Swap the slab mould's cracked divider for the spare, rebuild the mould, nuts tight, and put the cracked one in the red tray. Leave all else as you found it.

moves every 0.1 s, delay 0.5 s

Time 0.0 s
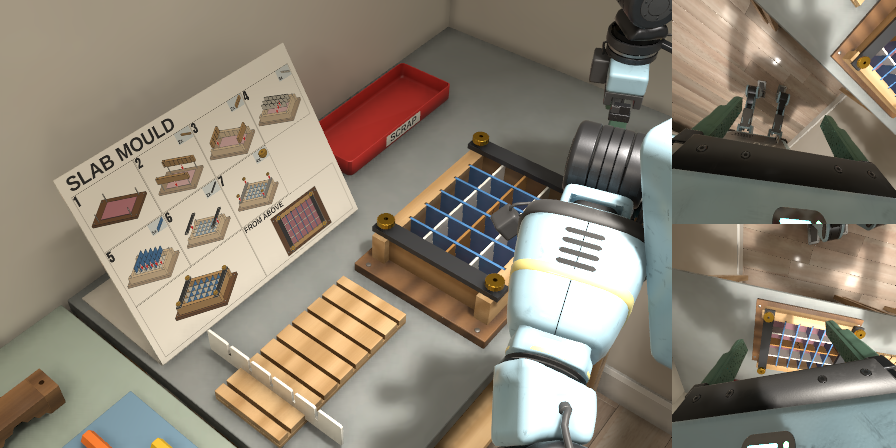C545 R591688481499600500472500404110e667649484 L559683397500600501529500596110e535658329

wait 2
R501501501
R502502502499500501500
R503503503497501502500
R504504504496501502500
R505506505496501502500
R505507506496500502500
R504509506495500503500
R503511505493500504500
R502512504493499504500e505529513
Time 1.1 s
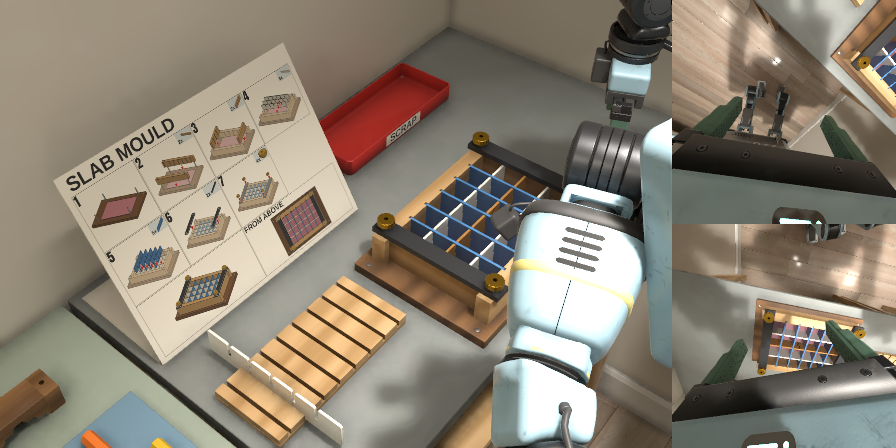C545 R592689481498600498471497404110e668651485 L559683397500600501529499596110e535658329

R501513502493498504500e502532514
R498515500492496503500e499532514
R495516498492495503500e495531513
R492516496492494504500e492533513
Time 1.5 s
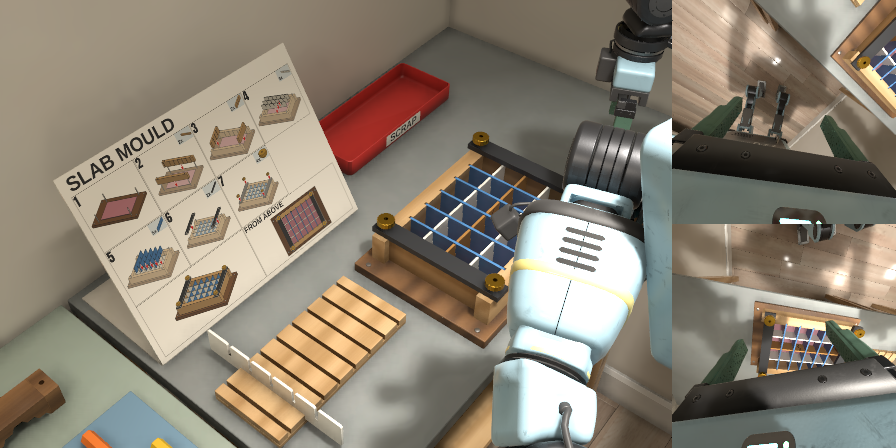C545 R594691484494599491471490405110e671658488 L559683397500600501529499596110e535658329

R489516493493493504500e488534513
R486514490493492503500e482532513
R483513486494490503500e475530513
R480510484496488503500e471527511
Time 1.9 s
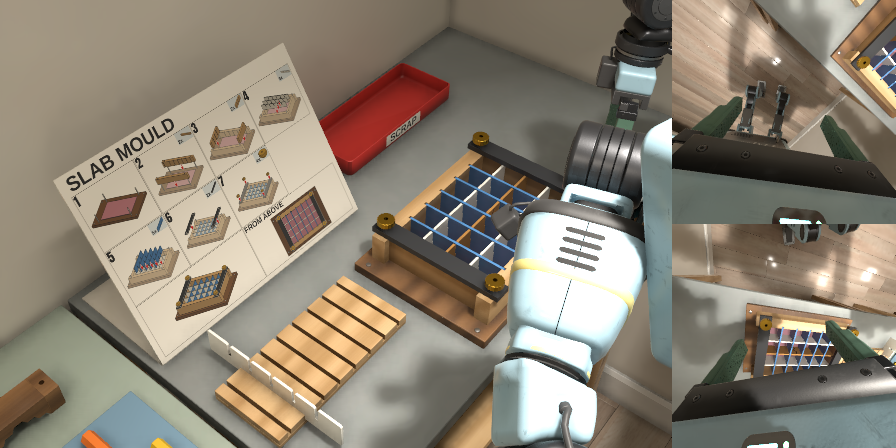C545 R594697485488597480475477406110e672671493 L559683397500600501529499596110e535658329

R479508481497487503500e467522510
R478506479498487502500e465517508 Le500500499
R477502476500486502500e462512507
R476499473502485502500e456506505
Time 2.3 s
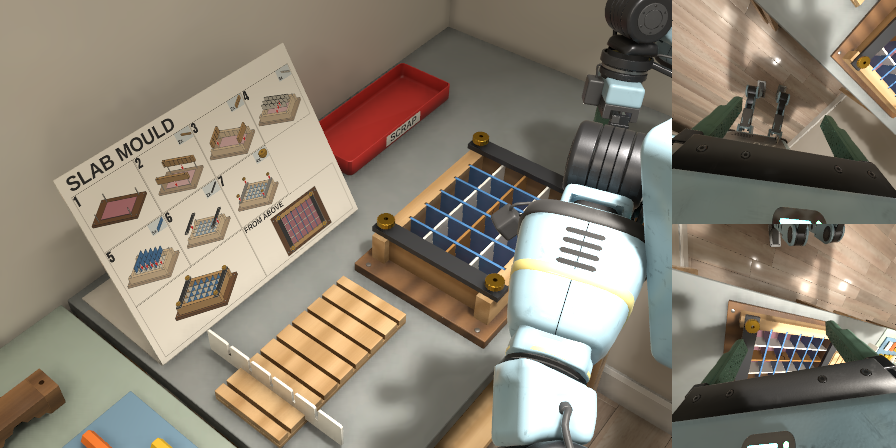C545 R589704482486593467486465407110e667685499 L559683397500600501529500596110e535658329

R477498473503485502500e458501502
R479495474504486502500e461496500
R482493475506486501500e462490498
R483493475508487501500e463487496
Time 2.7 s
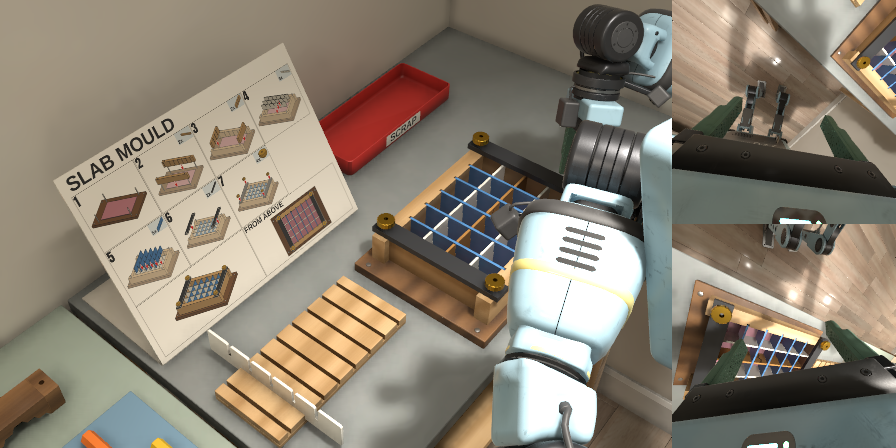C545 R581707474489591460504461408110e654695503 L559683397500600501529500596110e535658329

R485492476509488501500e466485494 Le500500500
R487491478509488501500e470483492
R489491480509489501500e473479491
R491491482509491501500e477480491
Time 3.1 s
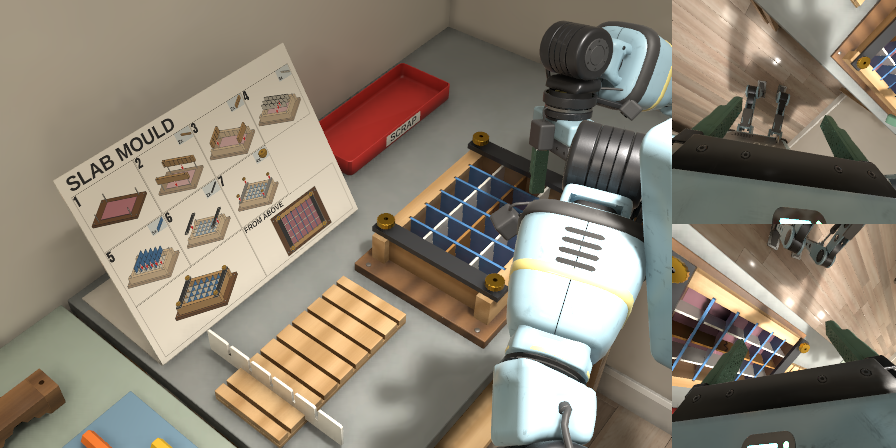C545 R571706463495593462526465410110e636696505 L559683397500600500529500596110e535658329

R493491485509492501500e480479490
R494492487509493501500e484481491
R495493489509495501500e485484491
R496494490508496501500e487485491
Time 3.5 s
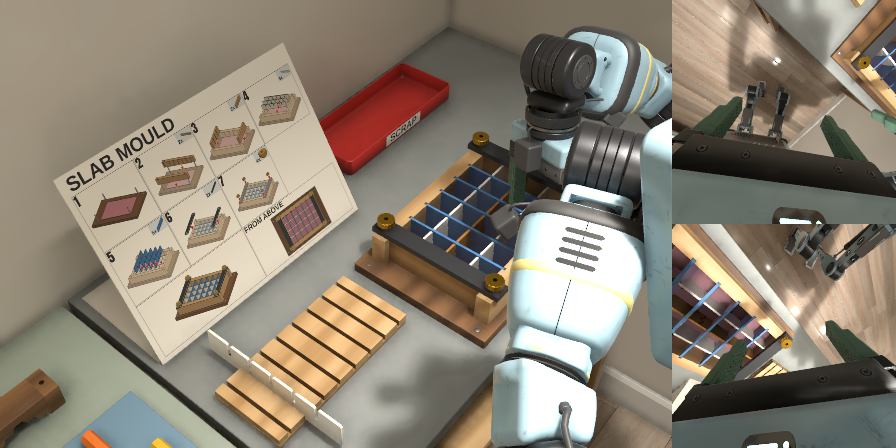C545 R564703453500597474543477413110e620689502 L559683397500600500529500596110e535658329

R497495492506496501500e492486493
R498496495505497501500e494489494
R498497497503498501500e497492496
R499499498502499500500
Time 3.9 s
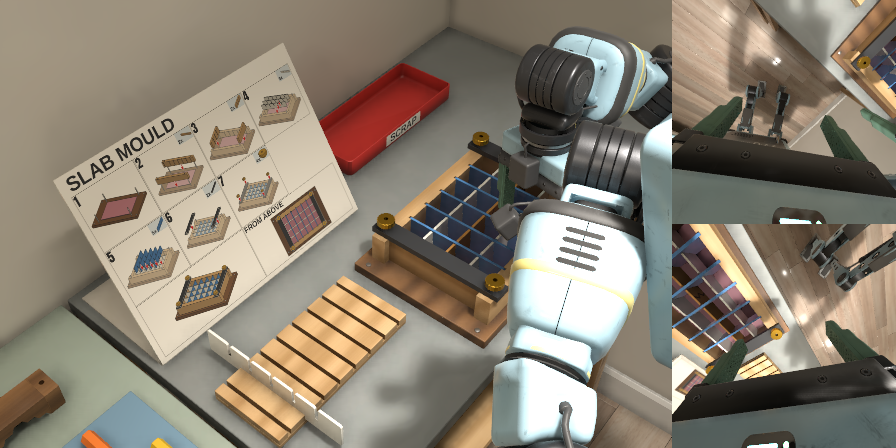C545 R561700446501599486553488416110e611680498 L559683397500600500529500596110e535658329

hold
hold
R500500500
hold
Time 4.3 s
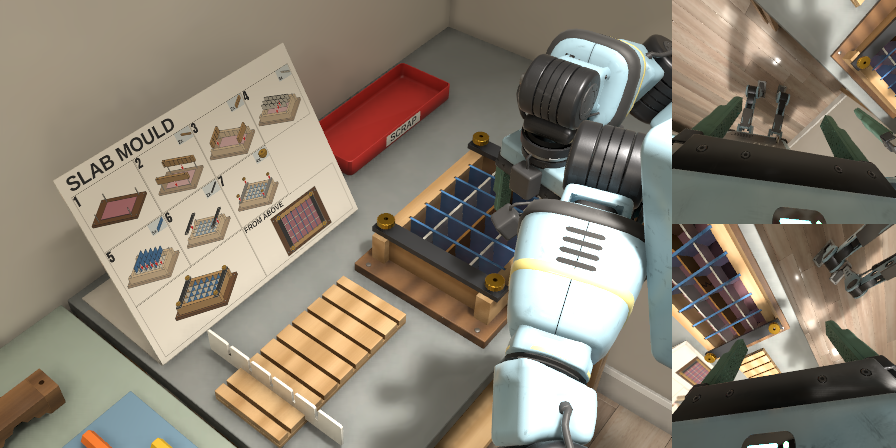C545 R560697442500600498559499419110e607674495 L559683397500600501529500596110e535658329

hold
Le498507504
Le496514508
Le495518510
hold
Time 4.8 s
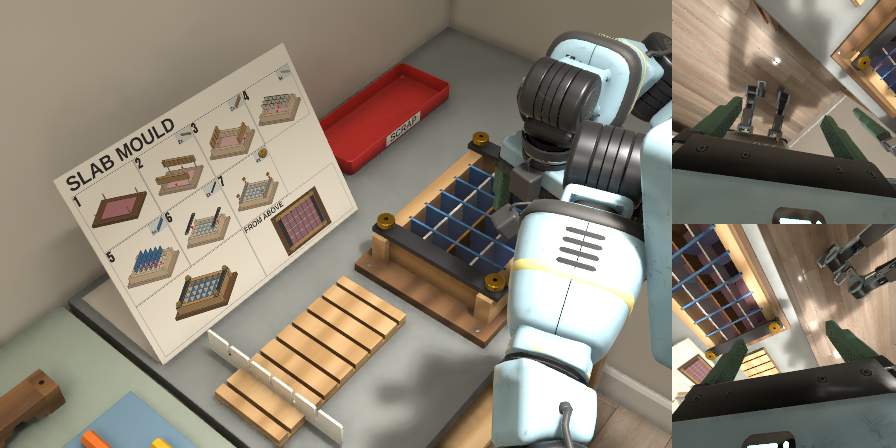C545 R559697442500600500560500420110e606673494 L559683397500600501529500596110e535658329

hold
hold
hold
B502499496
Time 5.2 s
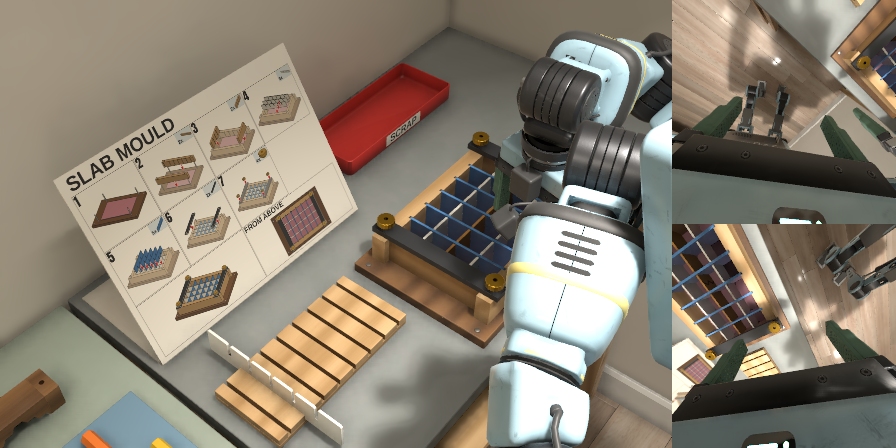C545 R559697442500600500560500420110e606673494 L559683397500600501529499596110e535661331

B506498486
B511495472
B517492458
B522490447
B526489438
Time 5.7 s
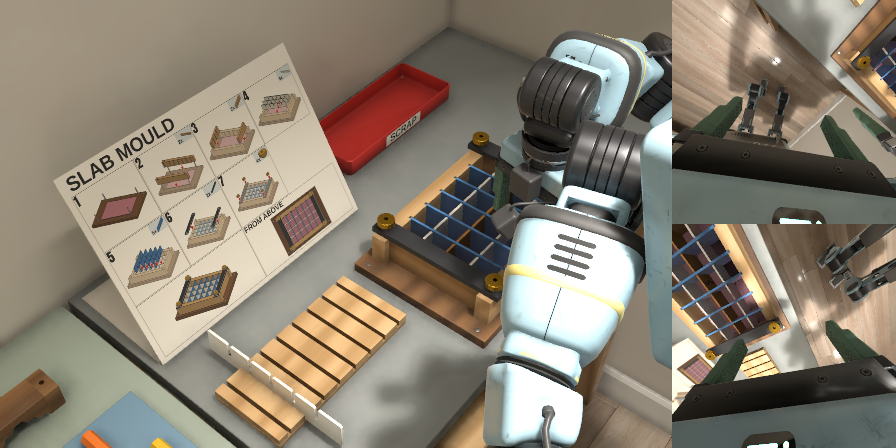C545 R559697442500600500560500420110e606673494 L559683397500600501529499596110e534663332

B528487431
B529486427
B530486426
B529486428
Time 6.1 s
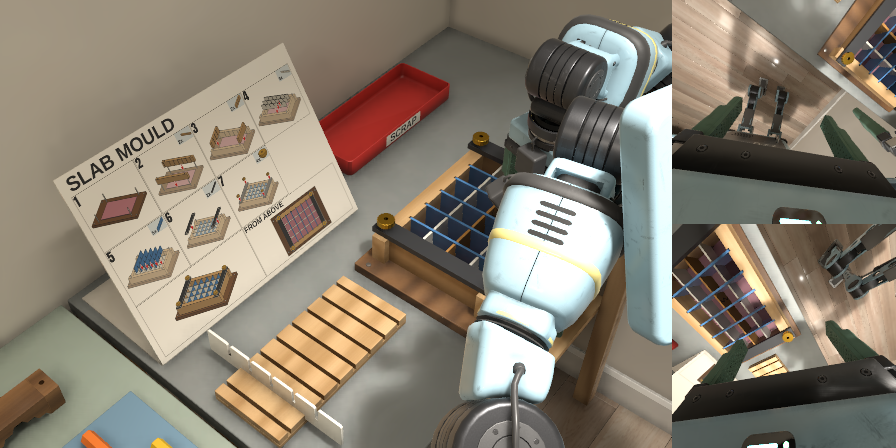C545 R563697451500600500553500416110e613673499 L559683406500600501536499593110e529663344

B527487432
B524489439
B521491448
B516493461
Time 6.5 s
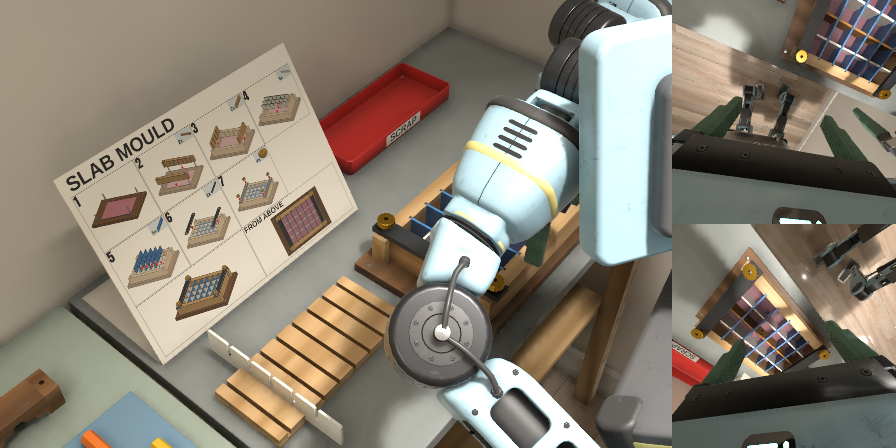C545 R574697474500600500535500406110e634673511 L561683430500600501554499584110e519663375

B510495474
B505498488
hold
hold
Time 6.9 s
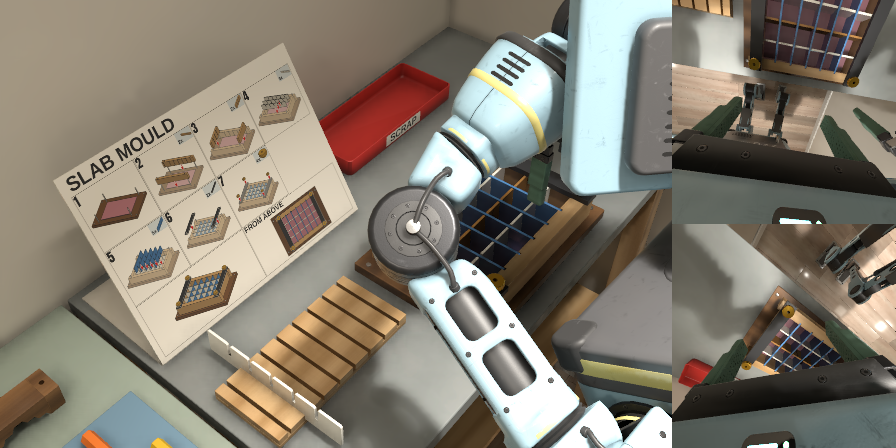C545 R592697496500600500514500401110e656673518 L570683456500600500571500570110e517663409

hold
hold
R498505498500500500460 L495508496500493500460e490498492
R496511494500499500460e500498499 L488517490500486500460e480495483
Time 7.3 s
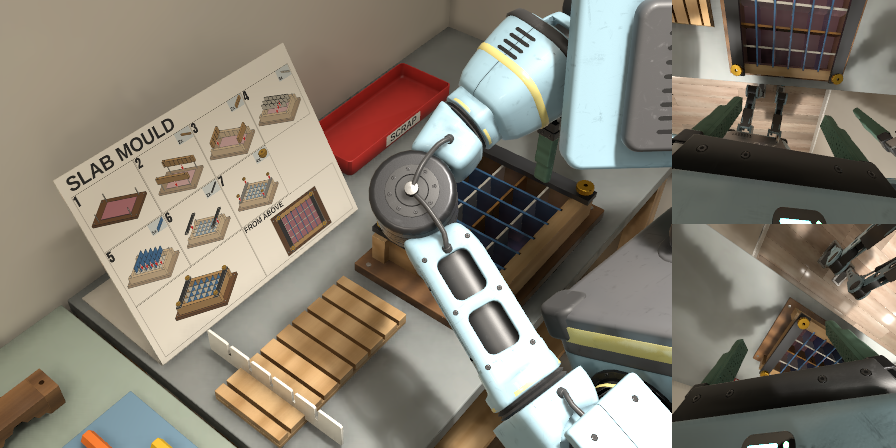C545 R598697502500600500507500400110e666673520 L574683464500600500576500565110e518663423

R492517490500498500460e500496499 L479526483500478500460e471492472
R491521487500498501460e497500500 L474533479500471500460e466498469
R489527485500498501461 L472538476500467499465e465508470
R488530485500498501500 L472539476499466499500e466515471
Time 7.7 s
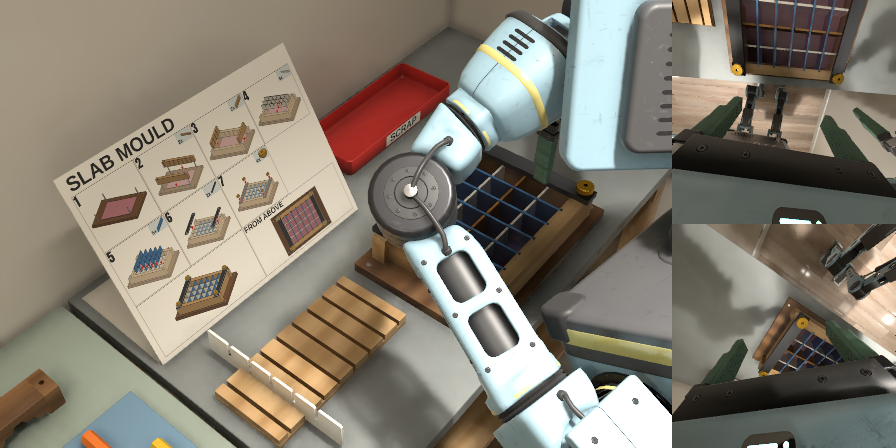C545 R598697501500600500507500400110e666673520 L574683463500600501575499566110e517663423

R490531487 L471539477499466499500e469515470
R493529490499499500500 L473539478500468500500
R496525495499499500500 L481538483500476500500
R499521498 L489537490500485500500
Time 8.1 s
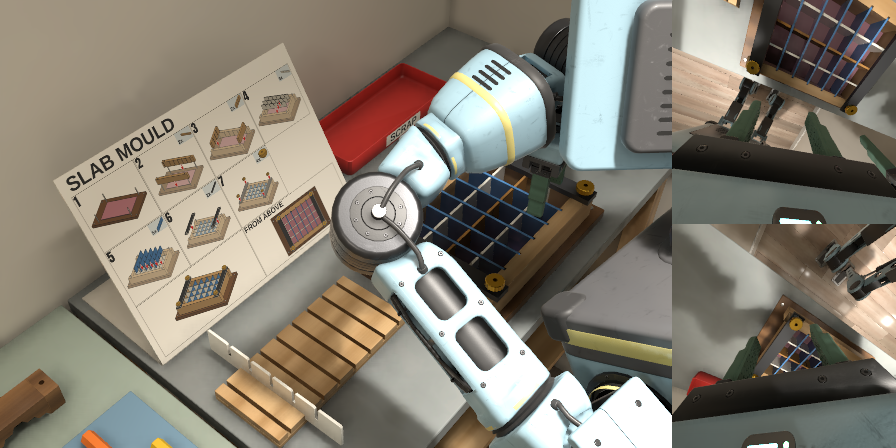C545 R595705496499600500510500400070e665673520 L564695456500600501546499589056e506661412

R500516500 L495530496
R500512500 L498522499
R500507500 L500511500500500500500
hold
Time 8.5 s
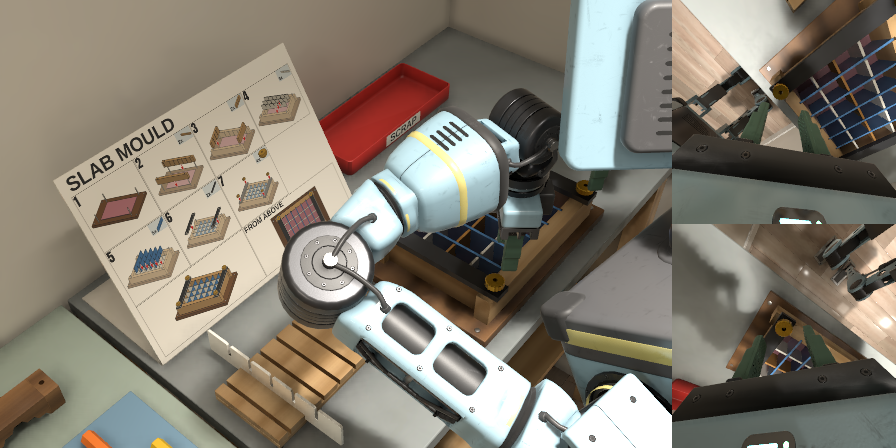C545 R591716492499600500512500401053e661677521 L553710447501600501505499600042e492668400

hold
hold
L500500500
hold
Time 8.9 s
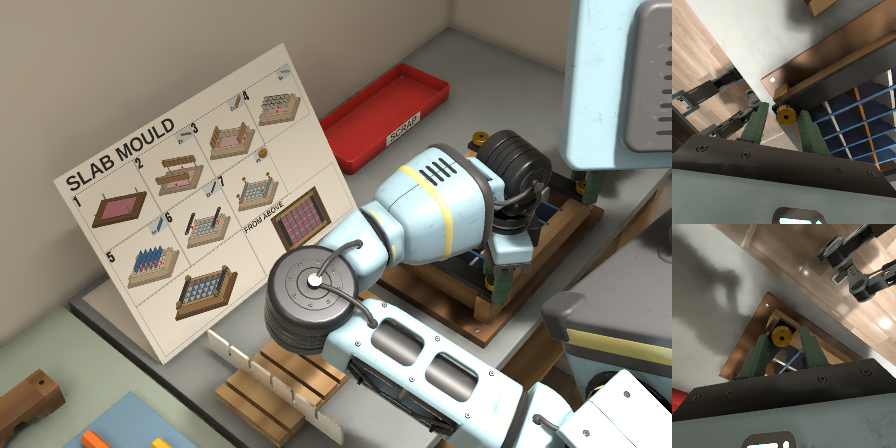C545 R590724491499600499512499401042e661681522 L550724445501600501491499600042e488675397

hold
R501500501 L500500501
R502501502 L499499503
hold
L500500501
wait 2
R500500500500500500460 L500500500500500500460
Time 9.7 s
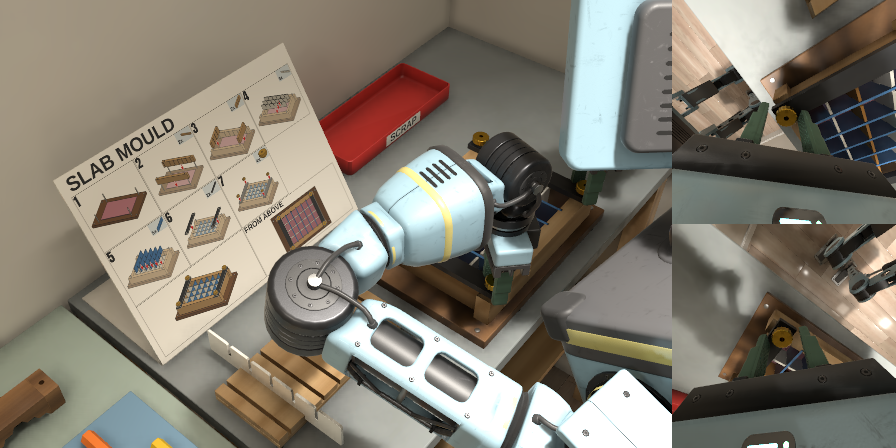C545 R591724491499600499512499401042e661681522 L550725445501600501491499600042e488675397

R500500500500500500460 L500500500500500500460
R500500500500500500460 L500500500500500500468
R500500500500500500473
hold
hold
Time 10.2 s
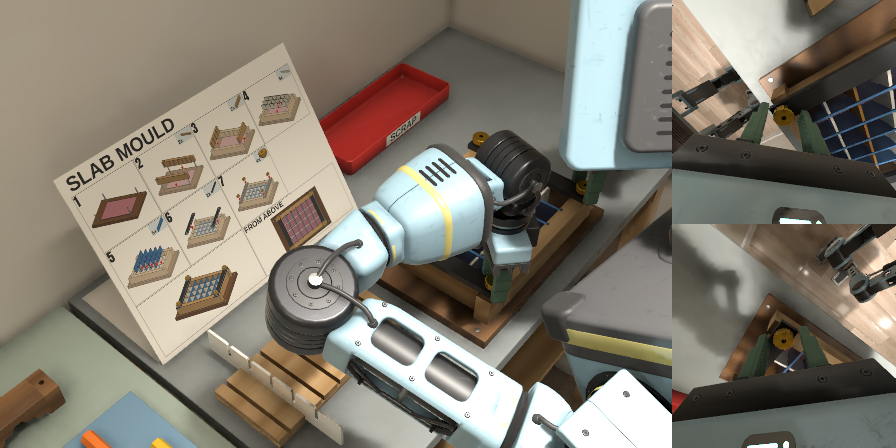C545 R591725492499600499512499401042e662681522 L550724445501600501491499600042e488675398

R500500500500494500500 L500500500500492500500e501494498
R500500500500483500500 L500500500500478500500
R500500500500469500500e500500500 L500500500500464500500
R500500500500455500500 L500500500500453500500
R500500500500447500500 L500500500500447500500
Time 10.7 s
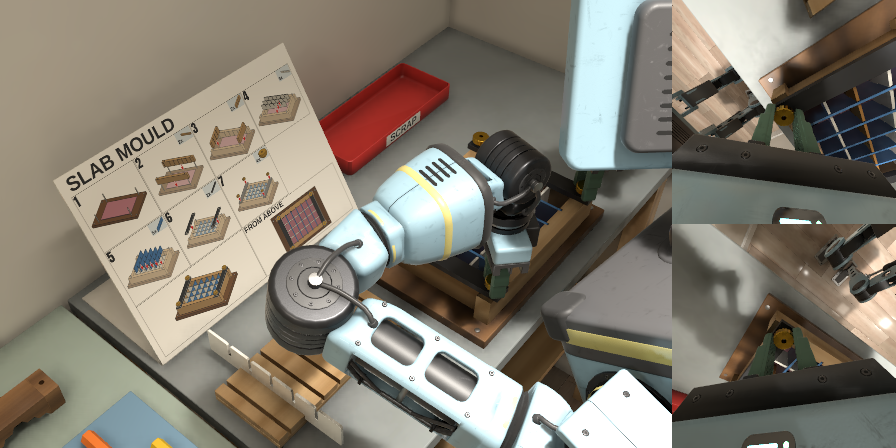C545 R591725492499600499512499401026e662681522 L550724445501600501491499600026e488675398

R500500500500445500500 L500500500499444499500e504485496
R500500500500445500500 L500500500499444499500
R500500500500445500500e499505501 L500500500499444499500
R500500500500445500500 L500500500499444499500
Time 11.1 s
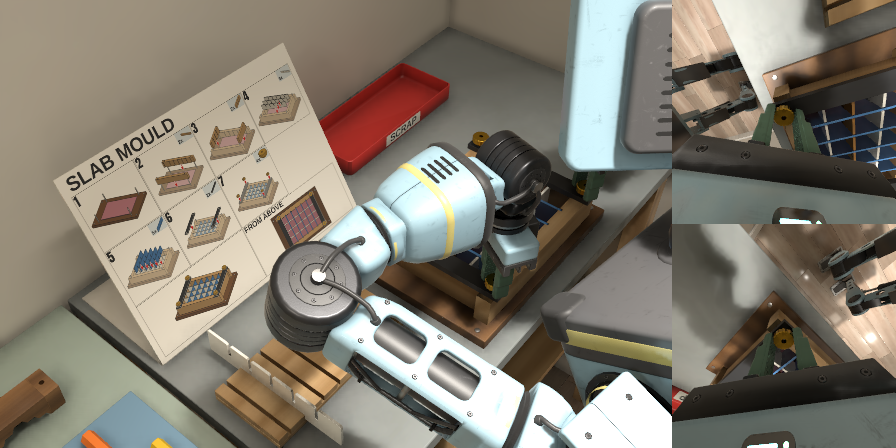C545 R591725492499600499536500407026e662682522 L550724445501600501462499593026e489672397

R500500500500444500500 L500500500499444500500e505483495
R500500500500444500500 L500499500499444500500
R499500500500445500500 L500499500500445500500
R499500500500445500500e499505501 L499499500500444500500
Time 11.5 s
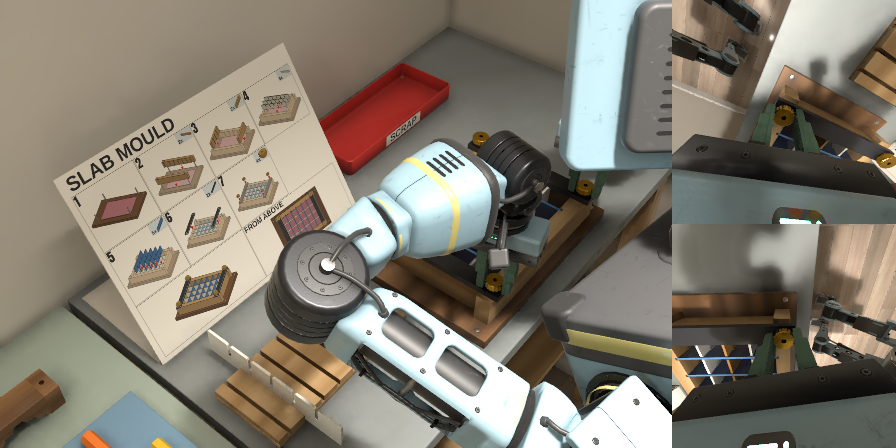C545 R591725492499600499592501461026e661685523 L550724445500600501407500536026e490666395

R499500500500445500500 L499499500499444499500e509482495
R499500500500445500500 L499499500499444499500
R499500500500445500500 L499499500499444500500
R499500500500450500500 L499499500499449500500e507490498
